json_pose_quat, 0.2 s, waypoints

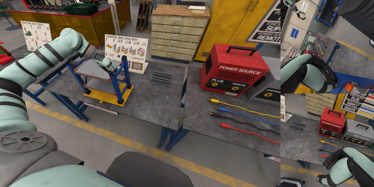R 304 -315 1206, -24 44 -86, 86 -31 -40, 24, tips 13 21 105, 18 58 105, 4 58 105. L 473 326 1043, 28 -8 -96, 4 100 -7, 21, tips 12 -21 105, 18 -55 105, 3 -55 105. Base. Head 19 46. Camera 118 27 1393, 58 23 -78, 33 -94 -3
{"right": {"position": [0.304, -0.315, 1.206], "rotation": [0.261, -0.808, -0.528, -0.021], "gripper": 0.024, "thumb": [0.013, 0.021, 0.105], "index": [0.018, 0.058, 0.105], "middle": [0.004, 0.058, 0.105]}, "left": {"position": [0.473, 0.326, 1.043], "rotation": [0.144, 0.016, 0.989, -0.039], "gripper": 0.021, "thumb": [0.012, -0.021, 0.105], "index": [0.018, -0.055, 0.105], "middle": [0.003, -0.055, 0.105]}, "base": [0.000, 0.000, 0.000], "head": [0.334, 0.800]}

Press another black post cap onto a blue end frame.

{"right": {"thumb": [0.013, 0.021, 0.104], "index": [0.017, 0.058, 0.105], "middle": [0.004, 0.058, 0.104]}, "left": {"position": [0.472, 0.326, 1.042], "gripper": 0.006, "thumb": [0.014, -0.038, 0.100], "index": [0.018, -0.045, 0.102], "middle": [0.003, -0.049, 0.103]}}
